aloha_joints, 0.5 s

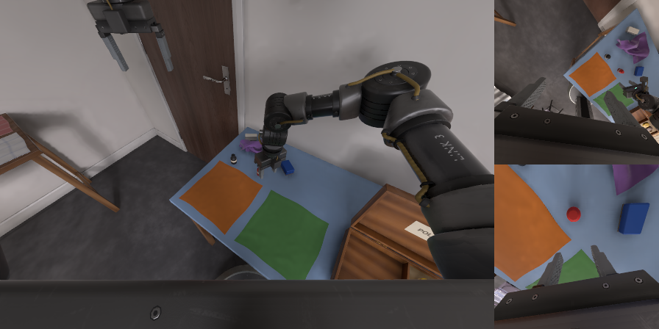R joints 96 9 -113 92 -67 5 143, 520 -85 97, 0 0 -100, 49 -87 0, 54. L joints 137 7 -145 58 -84 62 120, 601 265 469, 0 0 -100, 0 -100 0, 110. Torso joints 738. Base. Head 0 52. Camera 126 0 647, 62 0 -78, 0 -100 0
[2.382, 0.128, -2.527, 1.015, -1.458, 1.075, 2.102, 1.00, 1.669, 0.163, -1.974, 1.603, -1.178, 0.089, 2.499, 0.49, 0.738, 0.000, 0.000, 0.000, -0.002, 0.901]

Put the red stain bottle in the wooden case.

[2.384, 0.127, -2.525, 1.017, -1.460, 1.075, 2.104, 1.00, 1.588, 0.027, -2.032, 1.213, -1.137, 0.175, 2.289, 0.49, 0.737, 0.000, 0.000, 0.000, 0.000, 0.901]
